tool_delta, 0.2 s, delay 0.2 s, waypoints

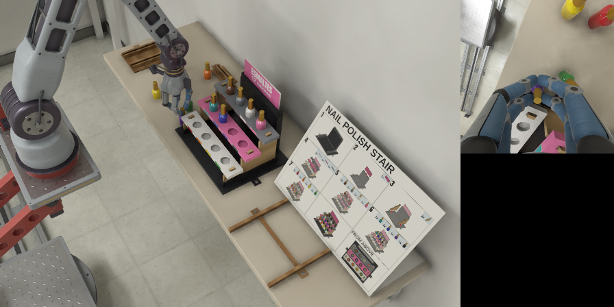R -160 1149 1159, 0 100 0, 48 0 88, 0, tips 18 -5 146, 18 7 146, -18 13 147, -18 -13 147. Base. Camera 1215, 0 77 64, 100 -1 0

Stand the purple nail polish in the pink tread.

R499501469500500499500t500503499i500496498m500493498r500507498 B500500500
